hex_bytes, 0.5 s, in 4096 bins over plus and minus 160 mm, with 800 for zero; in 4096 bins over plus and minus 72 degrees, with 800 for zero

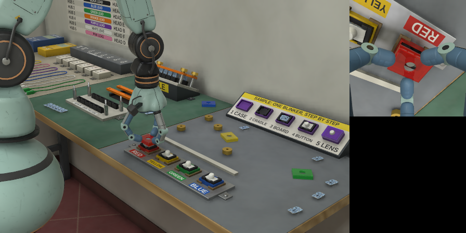R -66 491 1096, 1 100 -1, -64 1 77, 36, tips 0 -25 132, 22 12 133, -24 13 133. Base. Camera 1327, 0 36 93, 100 0 0

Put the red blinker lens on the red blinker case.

7FD80387A80B7FE800DAF8008008007F38017F3800800800800800800
